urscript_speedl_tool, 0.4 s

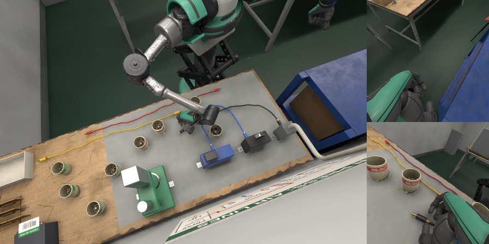R -59 790 300, -19 95 -26, -64 8 76, 14, tips 18 27 106, 17 67 108, 6 44 74, -10 40 66, -22 39 60. L 604 627 718, 26 86 -44, -17 -40 -90, 13, tips 17 -27 106, 17 -67 107, 7 -43 74, -10 -41 66, -22 -39 59. Base. Camera 1609, -7 92 39, 100 8 0

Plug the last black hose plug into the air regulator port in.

speedl(in_tool([0.000, 0.006, 0.057, -0.18, 0.01, 0.02]), a=5) # right
rq_move(219) # right
set_thumb([0.000, 0.000, 0.000]) # right
set_index([0.000, 0.000, 0.000]) # right
set_middle([0.000, 0.000, 0.000]) # right
set_ring([0.000, 0.000, 0.000]) # right
set_little([0.000, 0.000, 0.000]) # right
speedl(in_tool([0.000, 0.000, 0.000, 0.00, 0.00, 0.00]), a=5) # left
rq_move(219) # left
set_thumb([0.000, 0.000, 0.000]) # left
set_index([0.000, 0.000, 0.000]) # left
set_middle([0.000, 0.000, 0.000]) # left
set_ring([0.000, 0.000, 0.000]) # left
set_little([0.000, 0.000, 0.000]) # left
set_base([0.000, 0.000, 0.000])
